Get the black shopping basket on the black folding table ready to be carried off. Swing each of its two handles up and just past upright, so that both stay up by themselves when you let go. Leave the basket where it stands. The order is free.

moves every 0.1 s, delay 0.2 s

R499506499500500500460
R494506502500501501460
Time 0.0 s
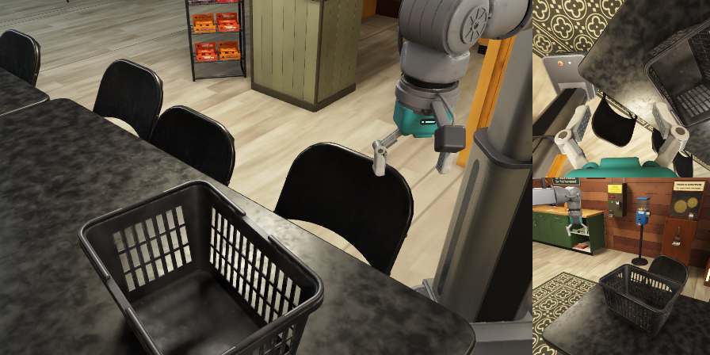C534 R545582375500600501400500494070e565535390

R485506508499503502460
R474506516498506503461
R463505523497509504500
R457505526496511506500
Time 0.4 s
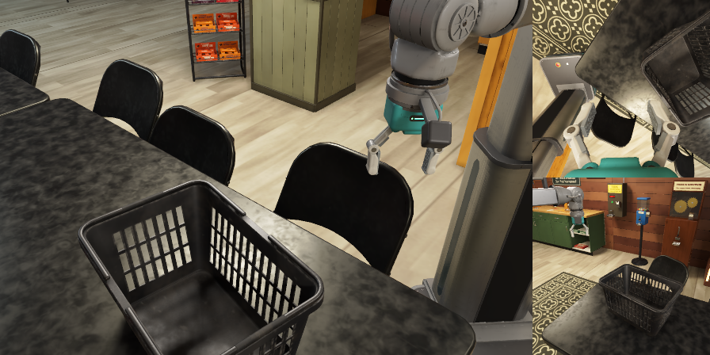C534 R541582378498600499400498498056e563535391

R455505527496511506500
R457504527496510506500
R458504526497510506500
R458504526497510506500
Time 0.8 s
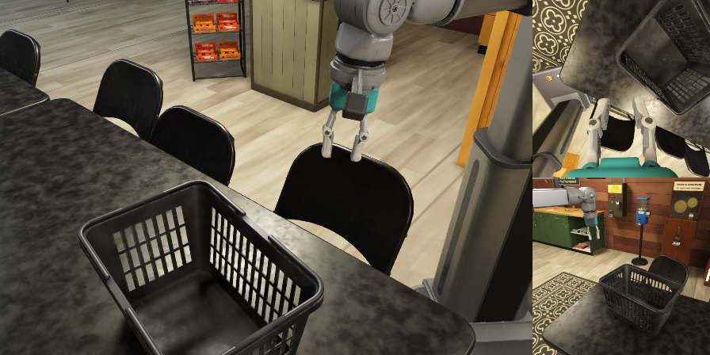C534 R523582390490599494401490514028e551535403

R456503527496511506500
R456503527496511506500
R456503527497511506500
R457502526497510506500
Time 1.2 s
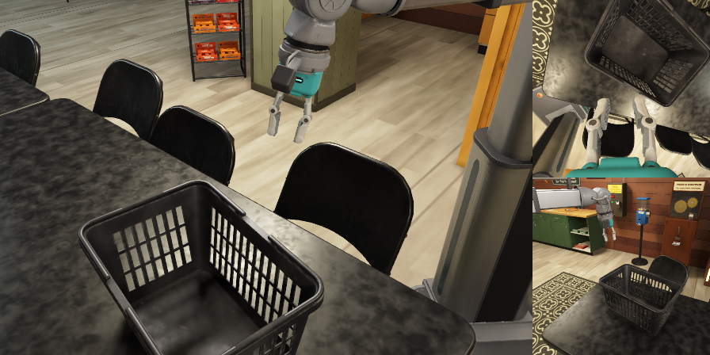C534 R504581402480597491406483530028e539535415

R458502526497510506500
R458502527497510506500
R457502527496510506500
R456501527496511506500
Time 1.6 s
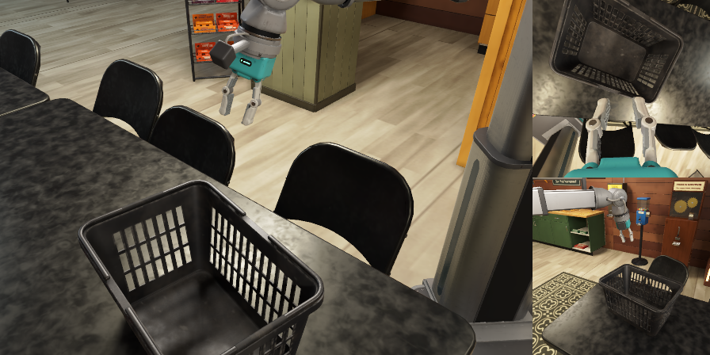C534 R486579414470595490414477545028e526535426

R456501528496511506500
R457501527497510506500
R457501526497510506500
R457501526497511506500
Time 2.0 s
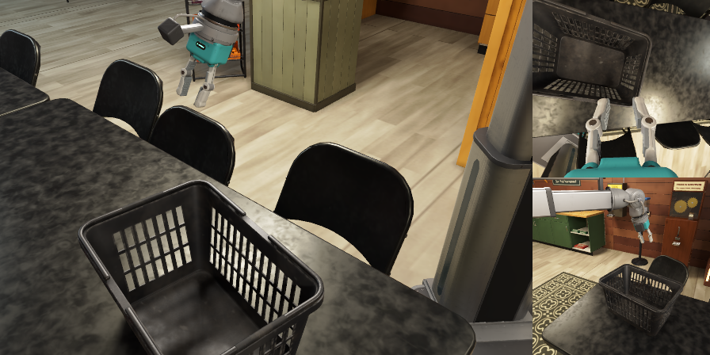C534 R469578425461592489423474558028e512535437

R457500527496511506500
R457500528496510506500
R456500528496510506500
R462500523497509505500
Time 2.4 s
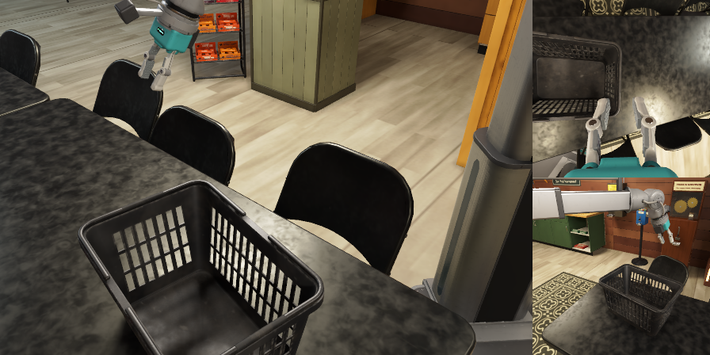C534 R450576438452587491435471571028e498535446

R474502515498507504500
R486503507
R494504502500501501500
R498505500
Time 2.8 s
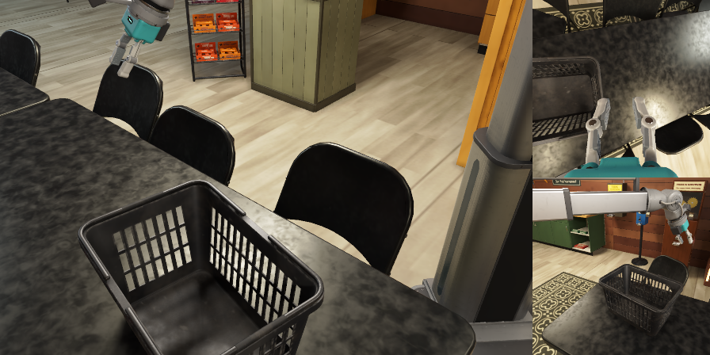C534 R435574448445583494447471580028e487535454

hold
hold
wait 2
R500508498
R500513498e501508500
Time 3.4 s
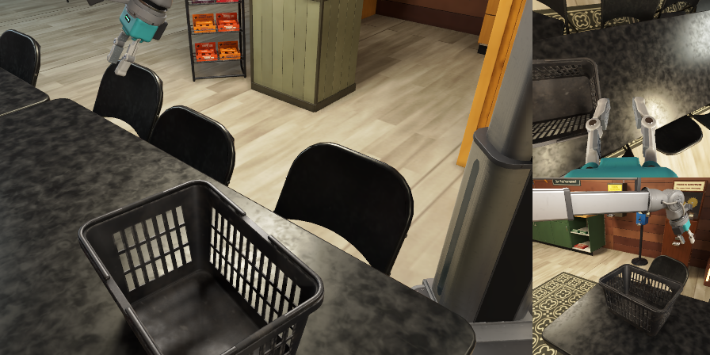C534 R433574449444583494448471580028e485535455

R499518499e500513500
R499523499e500517500
R499527499e499520500
R499531499e498522500
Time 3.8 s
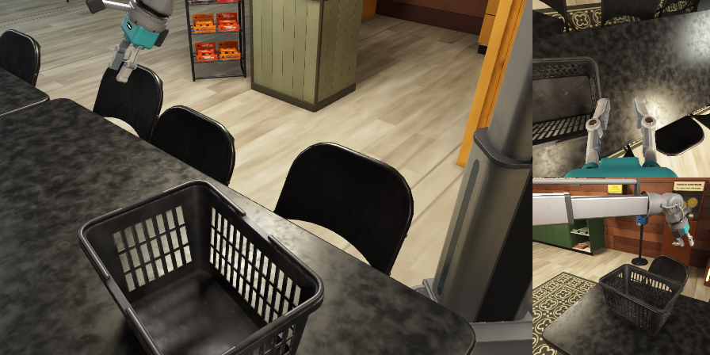C534 R433577449444583494448471580028e486538455

R499535499e496522500
R499534499e497522500
R499532499e500522500
R500532499e500522500
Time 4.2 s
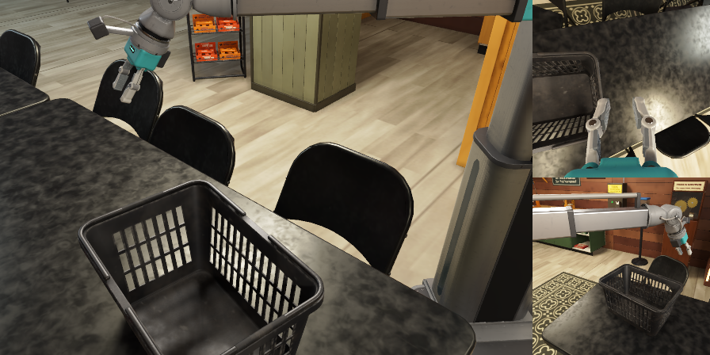C534 R433587449445584494448471580028e485547455

R500532498e500522500
R499532498e500522500
R499532499e499522500
R499532499e500522500
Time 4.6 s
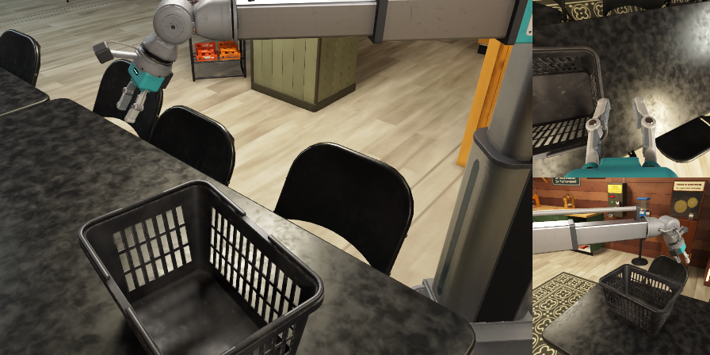C534 R434598449446584494448471580028e485557455

R499531499e500522500
R499533499e499522500
R500532499e500522500
R500531499e500522500
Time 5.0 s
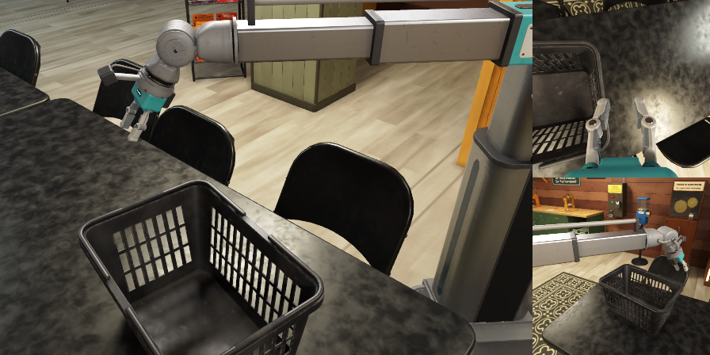C534 R433608449446584494448471580028e485567455

R500532499e500522500
R499532499e499522500
R499532499e499522500
R499531499e500522500
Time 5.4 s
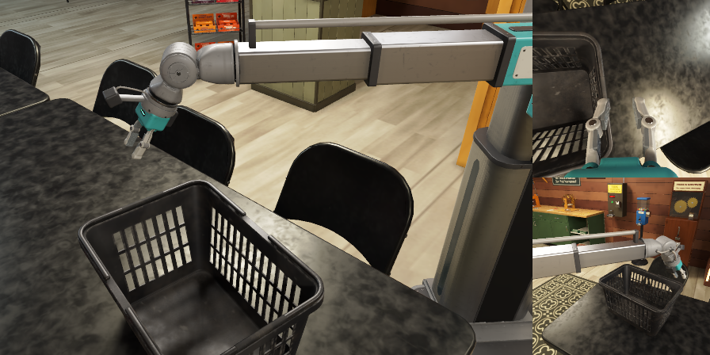C534 R434617449446584494448471580028e485577455

R499532499e500522500
R499531499e500522500
R499527499e502522500
R500521499e503518500
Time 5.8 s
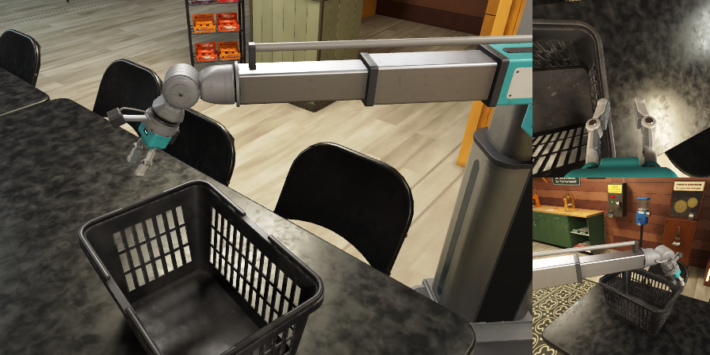C534 R433628449446584494448471580028e485587455

R500515499e502510500
hold
hold
hold
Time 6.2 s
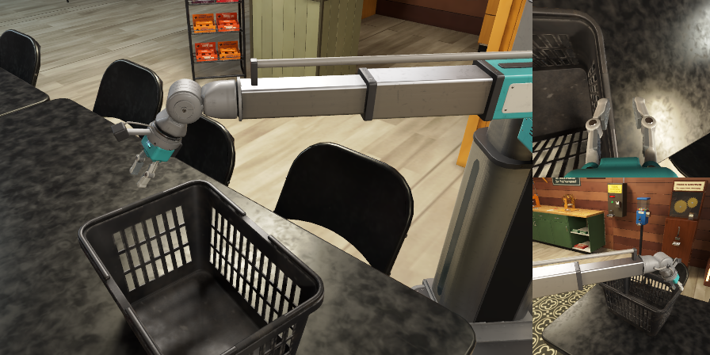C534 R433634449444583494448471580028e486595455

R498510497501500495500
R496515495501500489500
R496518495502500485500
R497519496502500483500
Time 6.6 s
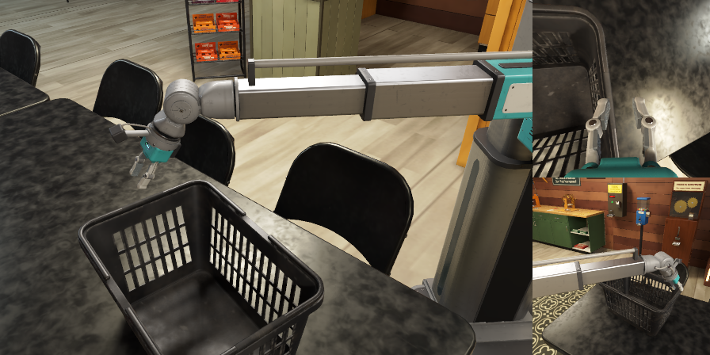C534 R433635448448586495447473580028e484595455

R499517498502500482500
R500515499502499481500
R501513499502499481500
R500510499502500482500
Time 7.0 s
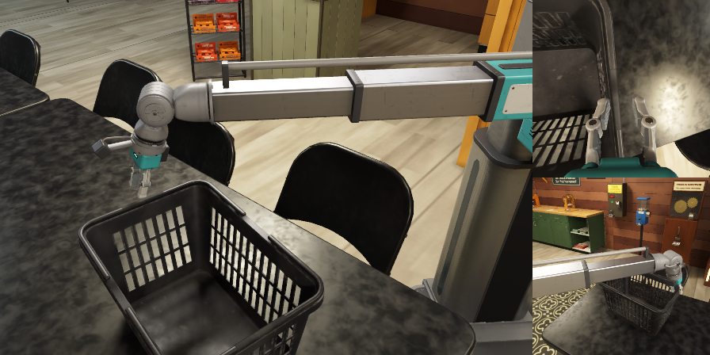C534 R432640448472596497441485579028e473595453

R500508499502500485500
R500507499502500488500
R500506499501500493500
hold
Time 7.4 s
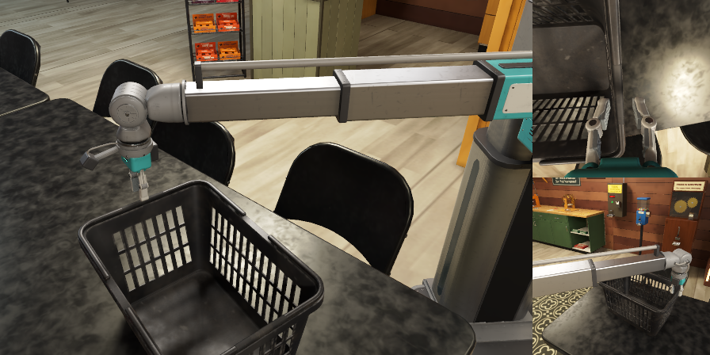C534 R433642448496600500439497579028e461595451

R500505499
hold
hold
hold
R500507499
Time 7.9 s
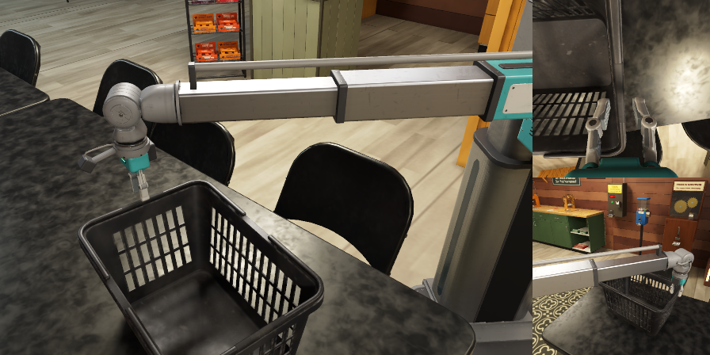C534 R433642448500600500439500579028e458595451

R499513499e500508501
R499519499e499513501
R499520499e500514501
hold
R500507499
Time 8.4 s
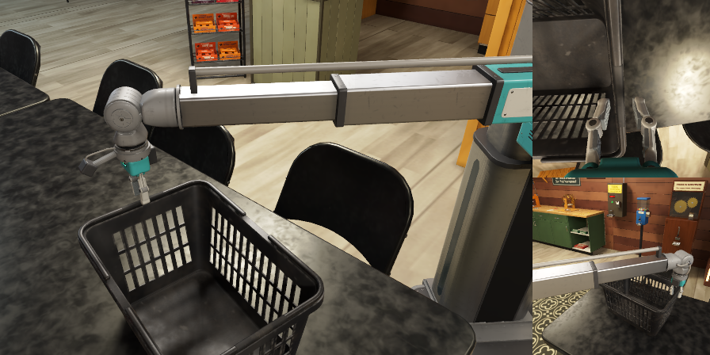C534 R433645448500600500439499579028e458598451

hold
hold
R500506498500500500494
R500506497500500500481
hold
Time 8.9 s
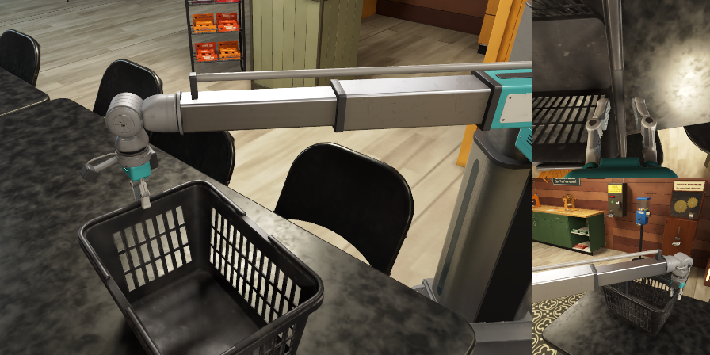C534 R433647448500600500439499579028e458600451

hold
R500505499
hold
hold
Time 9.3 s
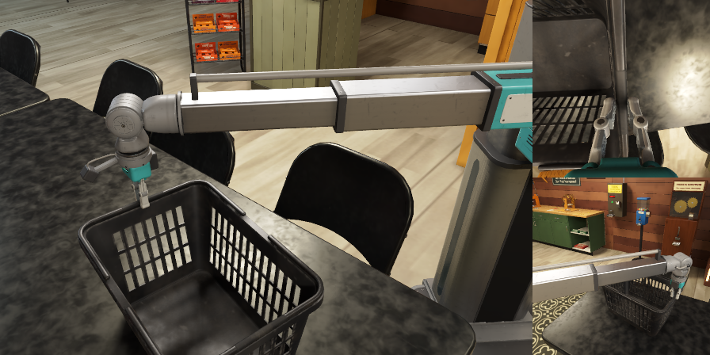C534 R433647447500600500439500579014e458600451

hold
hold
R500505499500500500510
R500505499500500500507
hold
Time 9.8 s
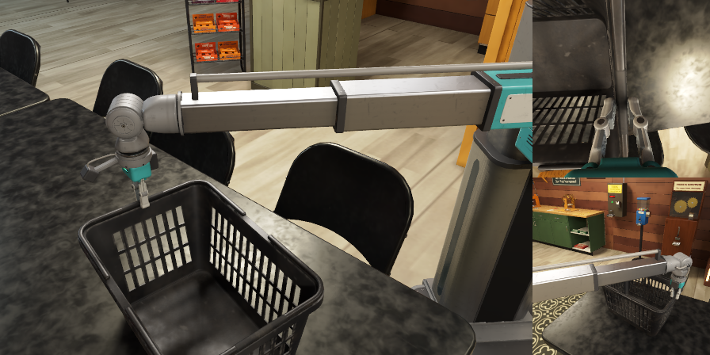C534 R433647447500600500439499579013e458600451

hold
hold
hold
hold
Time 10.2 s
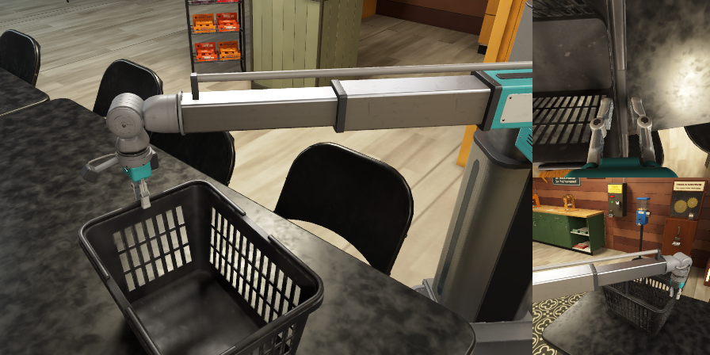C534 R433647447499600500439499579020e459600451

hold
R499505499
R499504499
hold
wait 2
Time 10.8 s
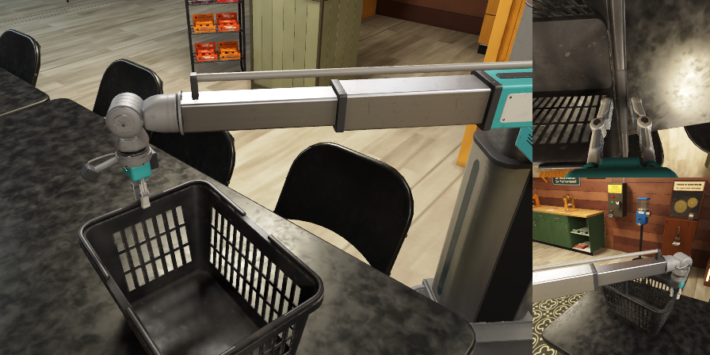C534 R433647447500600500439499579020e458600451

R499506499500500499488
hold
hold
hold
R500505499
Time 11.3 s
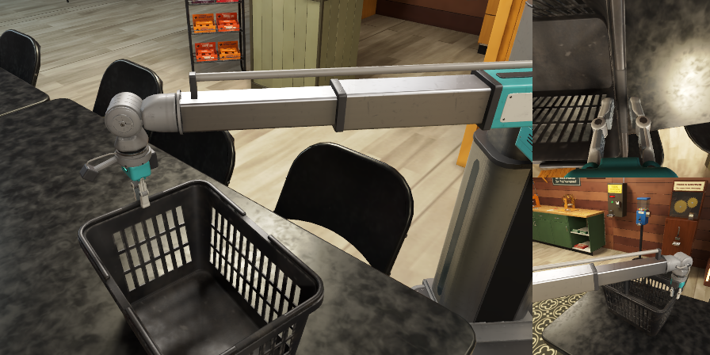C534 R433647447500600500439500579015e458599451

hold
R500505499500500500497
hold
hold
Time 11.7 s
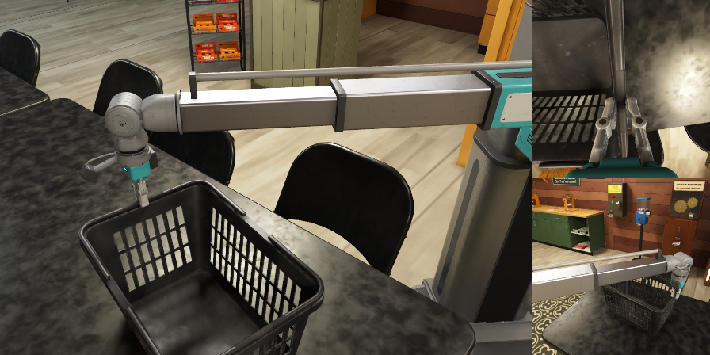C534 R433647447500600500439500579010e458599451

hold
hold
R500505499503500503500
R500505498507500506500
R500504498511500508500
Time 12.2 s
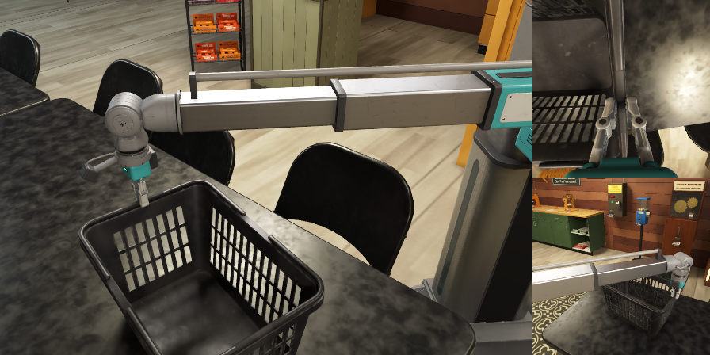C534 R433647447500600500439500579010e458599451

R500502498513499510500
R501500497514499511500
R501497497514500511500
R501495497515500511500
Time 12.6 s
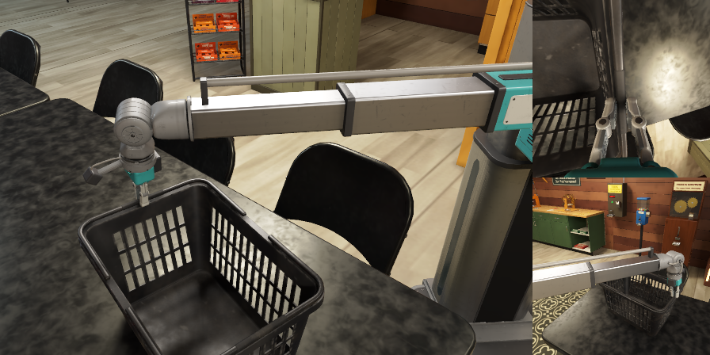C534 R434646447487598517440478577010e464599444

R501493497515500511500
R501491497515500511500
R502489496515500512500
R503487494515499512500
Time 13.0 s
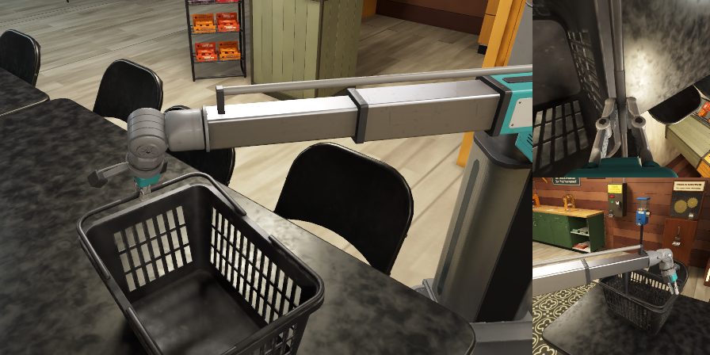C534 R434641446471588538446453570010e472599435

R504486493515499511500
R505484492515500511500
R506483490515500511500
R508481488515500511500
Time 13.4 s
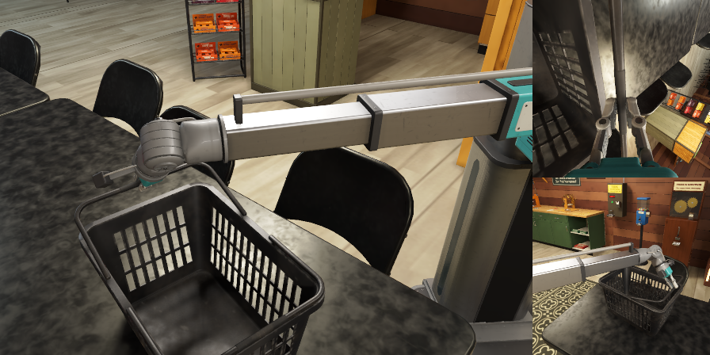C534 R436633444457572555456430556010e480599425

R509480486515500511500
R512479482515500511500
R515479479514500511500
R517480476513500510500
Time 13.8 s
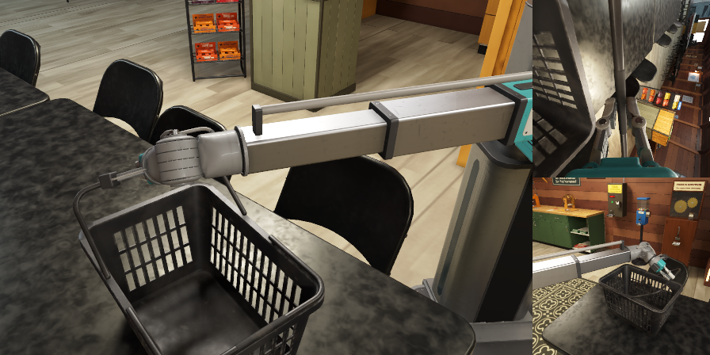C534 R439624440448552567468415541010e488599415

R519483474512500508500
R520486471510500507500
R521490470508500506500
R522494468506500504500
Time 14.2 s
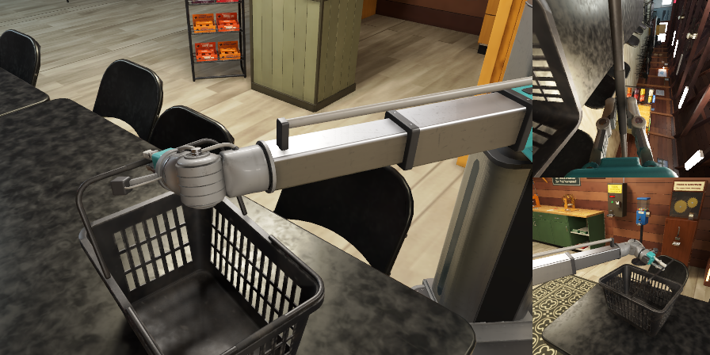C534 R448611429441528576483404522010e498599403

R523498468504500502500
R523502468502500501500
R523505469
R518508474
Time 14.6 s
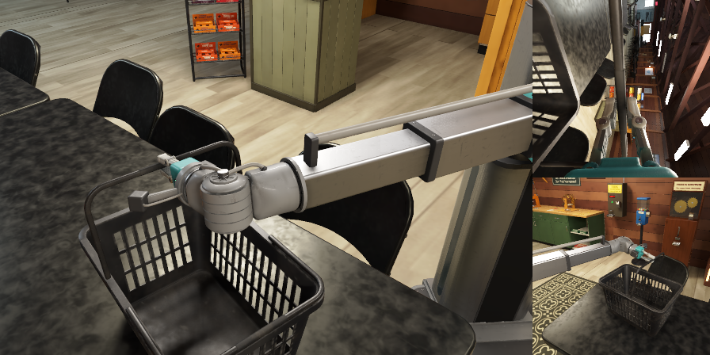C534 R458606416440517578489402514010e508599391

R513509482499500498500
R506508490
hold
hold
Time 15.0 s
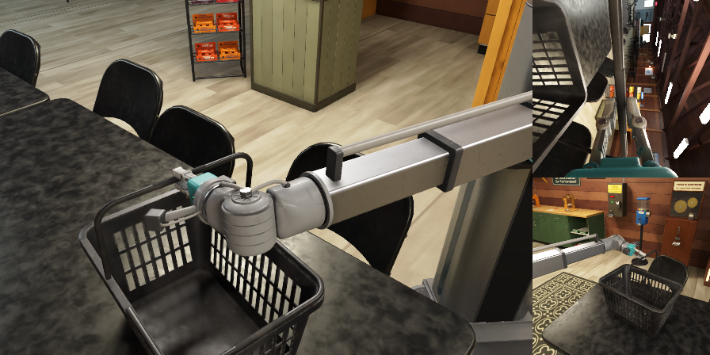C534 R465607406440518578489402514011e515599382

hold
R499507499500500500510
hold
hold
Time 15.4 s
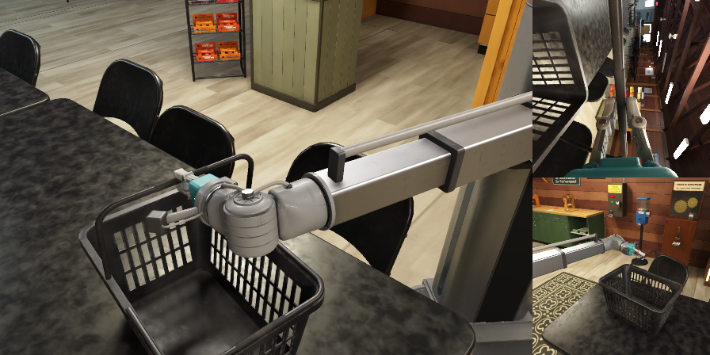C534 R465607406440518578488402514011e516599381

hold
R502506495500500500508
R508506488
R515510479498499499500
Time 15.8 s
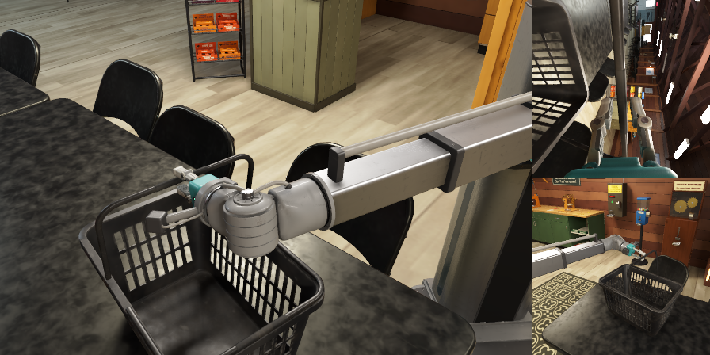C534 R465607406440519578488402515021e516599381

R521517471493498498500
R522524469489497496500
R519528473486496495500
R516530476484495495500
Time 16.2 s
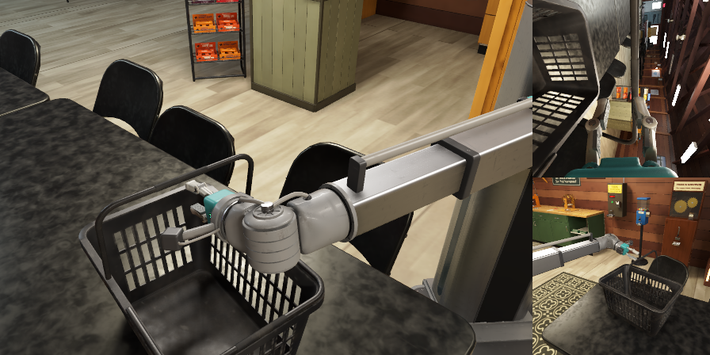C534 R471609398439524576487403520029e522599375

R515530478483495495500
R515530479483495495500
R514529479483495494500
R513527480483495494500
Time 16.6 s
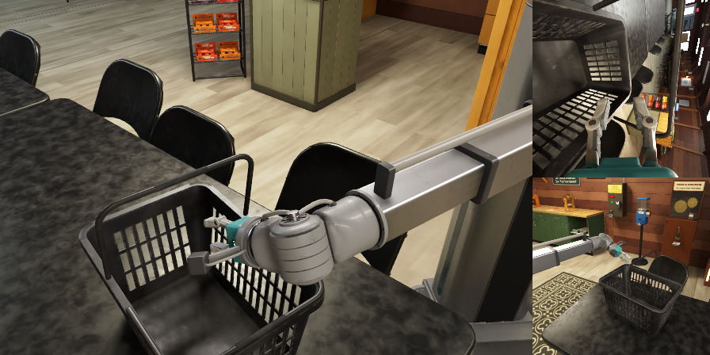C534 R479619387437544564478411540029e530599371

R513525481483495495500
R512523482483495495500
R511522482484495495500
R511521483484495494500
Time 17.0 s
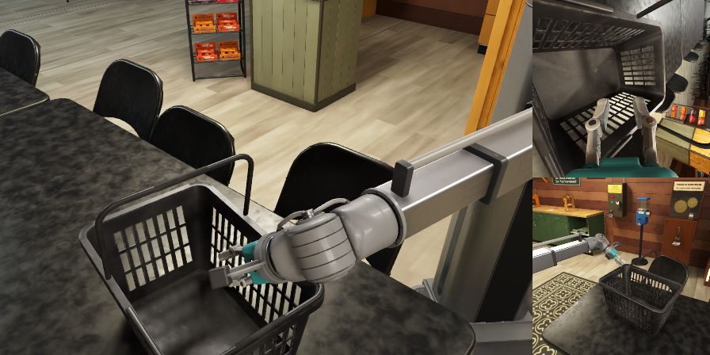C534 R486630378437565542467428561029e536599372

R510519485483495494500
R509517486483495495500
R509515486483495495500
R508514487484494495500
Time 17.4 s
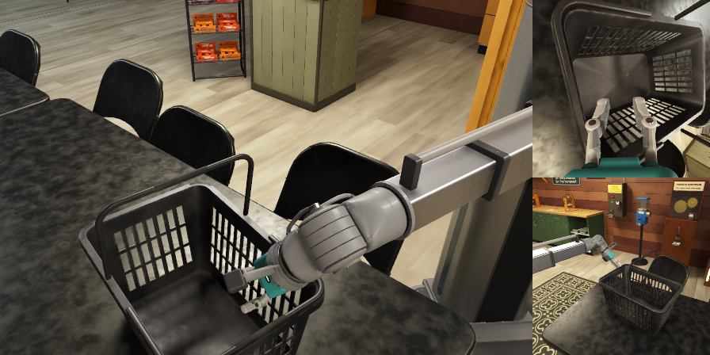C534 R491636371440578520457448574029e540599376

R507511488484494495500
R506509490483495495500
R505508492483495495500
R503506493485496495500
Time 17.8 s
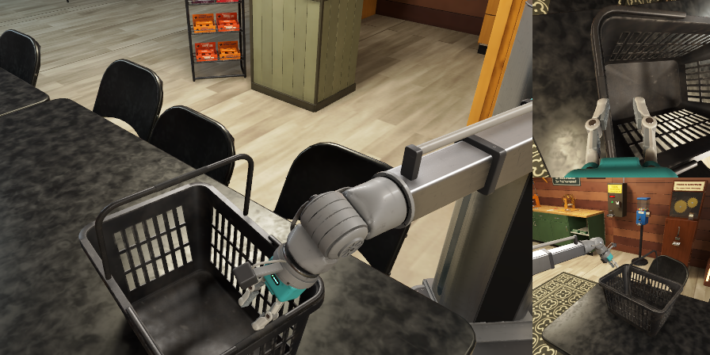C534 R495639366446584495447471580029e542599382

R502505495489496496500
R501505497493497498500
R500505499497499499500
hold
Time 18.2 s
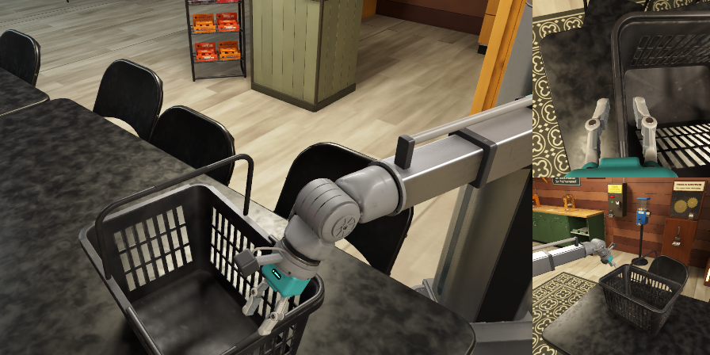C534 R496639364452584475441490580029e541599389

hold
hold
R499510499502500495500
R499515499505500490500
R499518498507500487500
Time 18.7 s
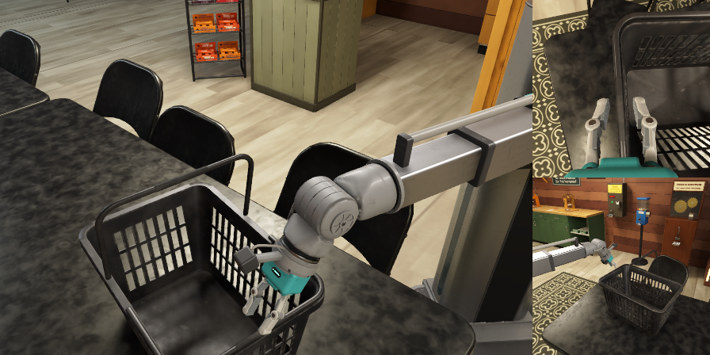C534 R497639364453584474441492580029e541599390

R500517499508501486500
R500516499509501485500
R500515500509500484500
R500513499509500484500
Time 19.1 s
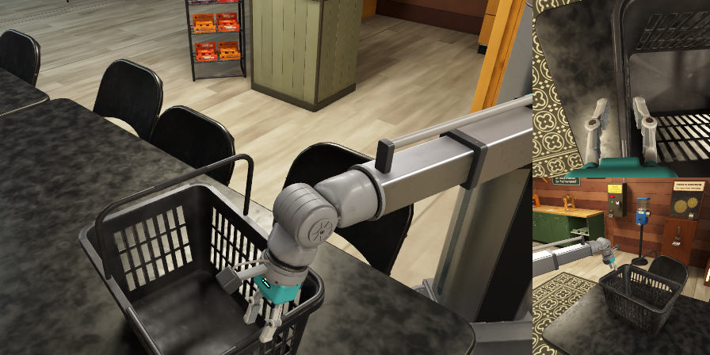C534 R496643364468593482440495580029e533599386

R501511500508500485500
R501508499507500487500
R500507499506501490500
R499506499504501494500
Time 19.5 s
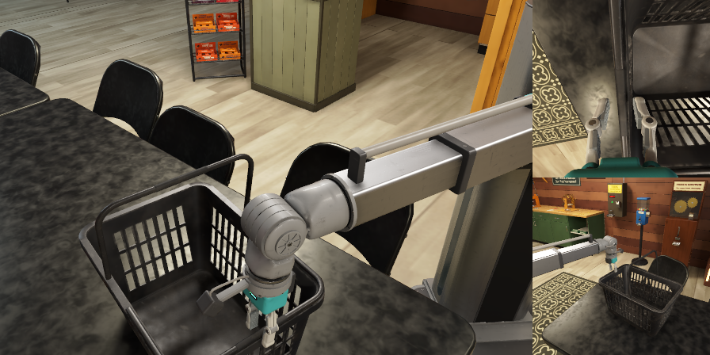C534 R497647364493600495440499580029e523599380

hold
hold
hold
hold
hold
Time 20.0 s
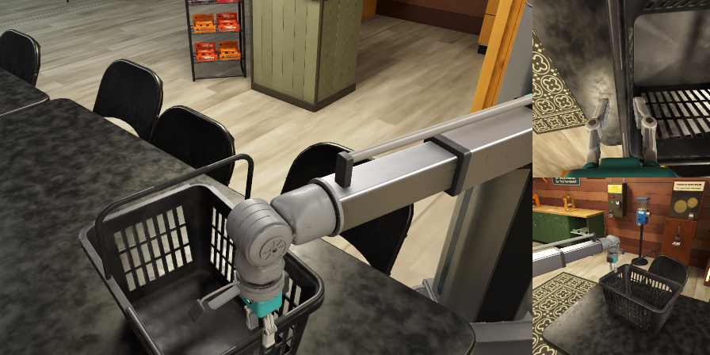C534 R497647364500600500440500580029e518599378

R500506499
R500507499
R500508499
hold
R499506499
hold
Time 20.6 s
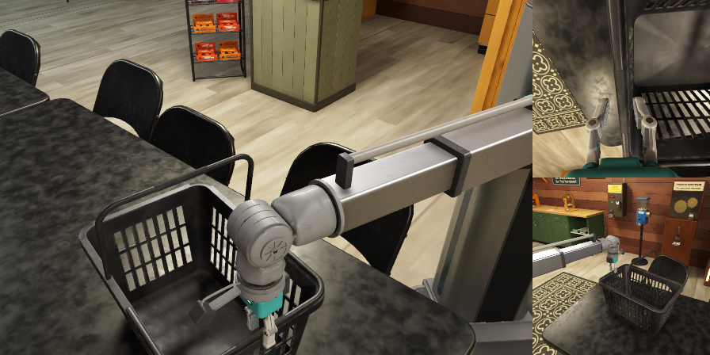C534 R497647364500600500440500580029e518600378

hold
R499506499500500500480
hold
hold
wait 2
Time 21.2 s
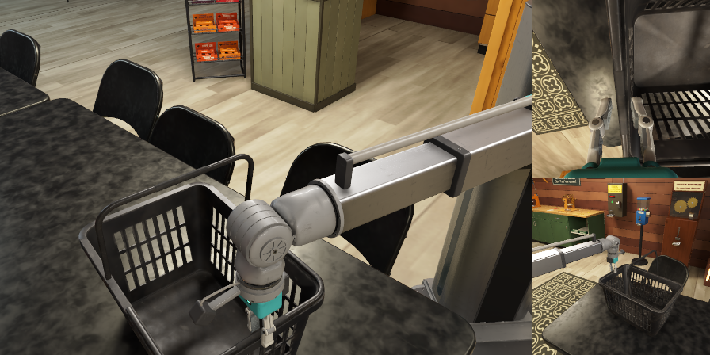C534 R497647364500600500440500580023e518600378

hold
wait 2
R500506499498499503497
R500506499496499507500
R500505499495499512500
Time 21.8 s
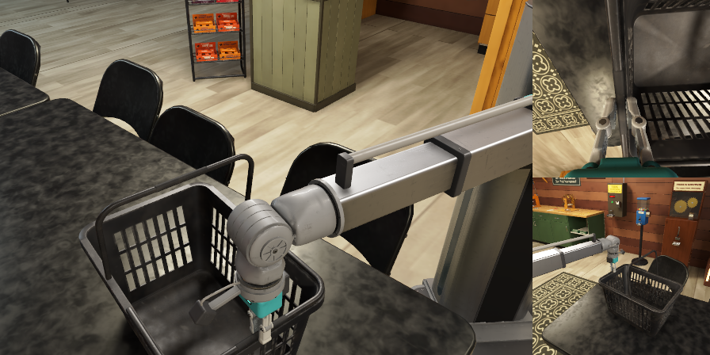C534 R497647364500600500440500580010e518600378

R500503499496499515500
R501501499499499517500
R501499499503499517500
R501498499509499516500
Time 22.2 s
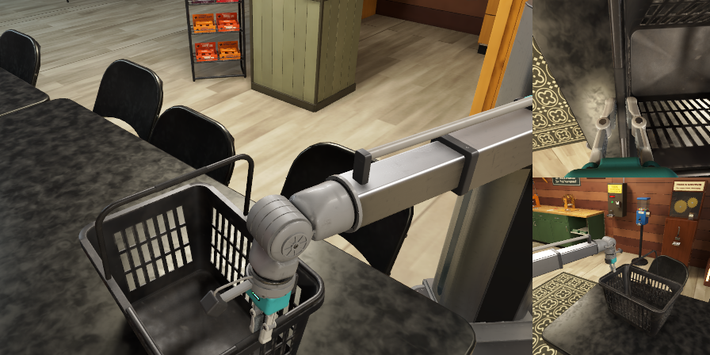C534 R497647364484599494439495579010e526600381

R500498499513499513500
R499497499515500512500
R499495499515500512500
R499493500515500512500
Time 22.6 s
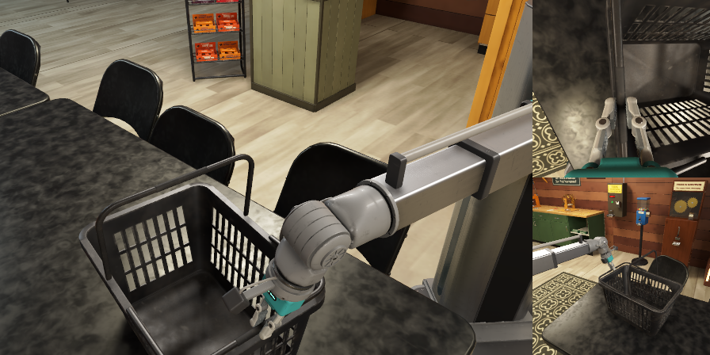C534 R498644364464593502441476577011e537600377

R499491501515500511500
R498489502515500511500
R496488503515500511500
R495486505515500511503
